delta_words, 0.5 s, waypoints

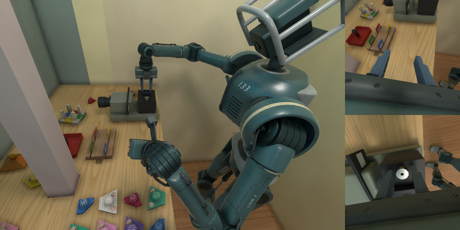R -109 482 875, 0 100 2, 98 0 19, 34. L -71 433 417, -37 54 76, 93 28 25, 50. Base. Camera 1547, 4 60 80, 100 -7 0

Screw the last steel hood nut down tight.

R ccw 63 tipright 1 L right 0 B500500500
